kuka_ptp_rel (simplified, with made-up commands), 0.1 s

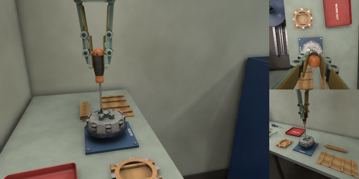R joints -1 32 99 0 49 -118, 796 11 277, 0 0 -100, 88 48 0, 31. Torso joints 153. Base. Camera 429 524 395, 42 -85 -32, -90 -44 0

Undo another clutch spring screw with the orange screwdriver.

PTP_REL {A1 0.13, A2 0.14, A3 -0.26, A4 0.29, A5 0.27, A6 8.76}
GRIP(21.4)
